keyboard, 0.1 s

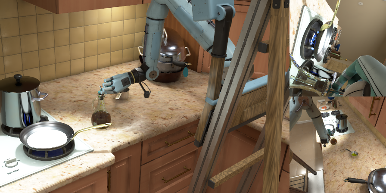R -155 716 1583, -88 39 26, -30 -5 -95, 0, tips 15 37 125, 16 57 126, 7 43 70, -10 41 62, -22 40 56. Camera 1810, 2 42 91, 100 -6 0

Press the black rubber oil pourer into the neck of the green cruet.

> thumb 0 -1 0 index 0 1 0
